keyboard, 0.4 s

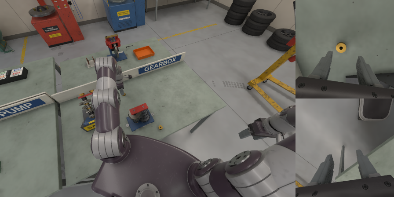R 493 573 157, 1 100 0, -99 1 10, 54. L -217 781 594, 0 100 -2, 19 -2 -98, 56. Base. Camera 1683, 0 84 55, 100 0 0

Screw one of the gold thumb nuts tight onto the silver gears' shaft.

L> d1 f21 w4
